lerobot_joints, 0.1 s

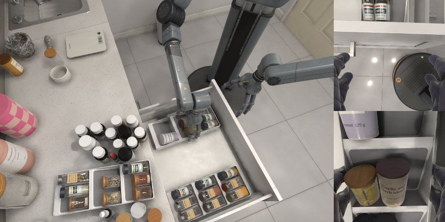R joints 37 22 -59 67 -145 76 -6, 608 -86 748, 10 -10 -99, -71 -71 0, 149, tips 22 -85 176, 22 83 176, -22 83 175, -22 -84 175. L joints 71 58 -114 121 -135 45 -55, 399 98 844, 24 -24 -94, -70 -71 0, 151, tips 22 88 176, 22 -88 176, -22 -88 176, -22 88 176. Torso joints 787. Camera 1009 -23 1755, -39 -18 -90, -42 91 0
{"right_j1.pos": 37.2, "right_j2.pos": 21.9, "right_j3.pos": -58.5, "right_j4.pos": 67.3, "right_j5.pos": -144.6, "right_j6.pos": 76.0, "right_j7.pos": -6.2, "right_grip.pos": 98, "right_thumb_x.pos": 22.1, "right_thumb_y.pos": -85.3, "right_thumb_z.pos": 176.2, "right_index_x.pos": 22.1, "right_index_y.pos": 82.6, "right_index_z.pos": 175.9, "right_middle_x.pos": -22.1, "right_middle_y.pos": 82.7, "right_middle_z.pos": 175.5, "right_ring_x.pos": -22.1, "right_ring_y.pos": -83.7, "right_ring_z.pos": 175.2, "left_j1.pos": 70.7, "left_j2.pos": 58.5, "left_j3.pos": -113.7, "left_j4.pos": 120.6, "left_j5.pos": -134.7, "left_j6.pos": 45.4, "left_j7.pos": -54.9, "left_grip.pos": 100, "left_thumb_x.pos": 22.1, "left_thumb_y.pos": 87.6, "left_thumb_z.pos": 175.9, "left_index_x.pos": 22.1, "left_index_y.pos": -87.7, "left_index_z.pos": 175.9, "left_middle_x.pos": -22.1, "left_middle_y.pos": -87.7, "left_middle_z.pos": 175.9, "left_ring_x.pos": -22.1, "left_ring_y.pos": 87.7, "left_ring_z.pos": 175.9, "t1.pos": 787.4}

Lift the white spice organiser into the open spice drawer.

{"right_j1.pos": 37.1, "right_j2.pos": 21.9, "right_j3.pos": -58.5, "right_j4.pos": 67.3, "right_j5.pos": -144.5, "right_j6.pos": 76.1, "right_j7.pos": -6.3, "right_grip.pos": 100, "right_thumb_x.pos": 22.1, "right_thumb_y.pos": -88.3, "right_thumb_z.pos": 176.2, "right_index_x.pos": 22.1, "right_index_y.pos": 85.6, "right_index_z.pos": 176.9, "right_middle_x.pos": -22.1, "right_middle_y.pos": 84.7, "right_middle_z.pos": 176.5, "right_ring_x.pos": -22.1, "right_ring_y.pos": -86.7, "right_ring_z.pos": 176.1, "left_j1.pos": 70.7, "left_j2.pos": 58.5, "left_j3.pos": -113.7, "left_j4.pos": 120.6, "left_j5.pos": -134.7, "left_j6.pos": 45.4, "left_j7.pos": -54.9, "left_grip.pos": 100, "left_thumb_x.pos": 22.1, "left_thumb_y.pos": 87.6, "left_thumb_z.pos": 175.9, "left_index_x.pos": 22.1, "left_index_y.pos": -87.7, "left_index_z.pos": 175.8, "left_middle_x.pos": -22.1, "left_middle_y.pos": -87.7, "left_middle_z.pos": 175.8, "left_ring_x.pos": -22.1, "left_ring_y.pos": 87.7, "left_ring_z.pos": 175.8, "t1.pos": 787.3}
